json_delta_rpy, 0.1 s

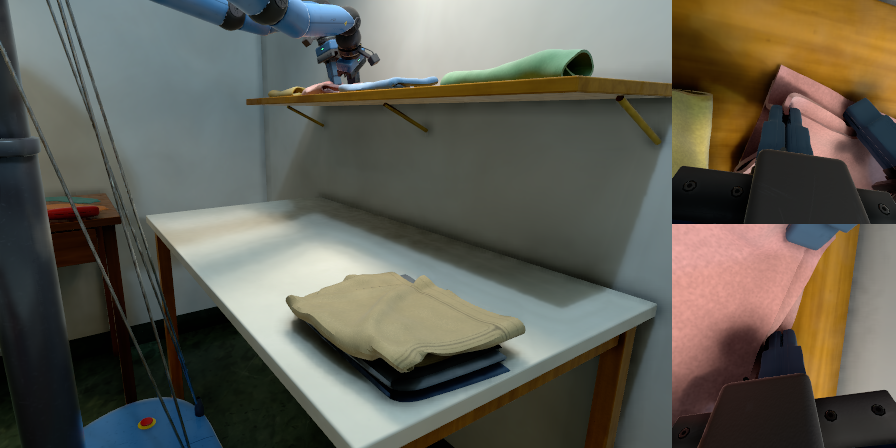R 787 139 422, 45 45 -77, 76 28 59, 1. L 778 236 450, 14 -17 -97, 0 -98 18, 5. Base. Camera -29 -1036 350, 52 82 -25, 84 -54 0

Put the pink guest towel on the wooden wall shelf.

{"right": {"grip": 0.06}, "left": {"position": {"x": 0.6, "y": 0.9, "z": -2.4}, "grip": 0.05}}
